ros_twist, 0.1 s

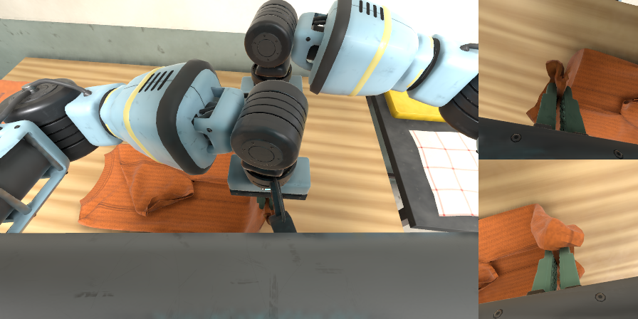R 478 -72 185, -1 -11 -99, -11 -99 11, 6. L 299 -52 186, 0 -9 -100, 12 99 -9, 7. Base. Head 0 57. Camera 145 -1 570, 54 0 -84, 0 -100 0

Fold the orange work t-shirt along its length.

right_twist: {linear: {x: 0.000, y: 0.000, z: 0.000}, angular: {x: 0.00, y: 0.00, z: 0.00}}
right_gripper: {position: 0.004}
left_twist: {linear: {x: 0.000, y: 0.000, z: 0.000}, angular: {x: 0.00, y: 0.00, z: 0.00}}
left_gripper: {position: 0.004}
cmd_vel: {linear: {x: 0.014, y: 0.139}, angular: {z: 0.00}}
head: {pan: 0.00, tilt: 0.00}
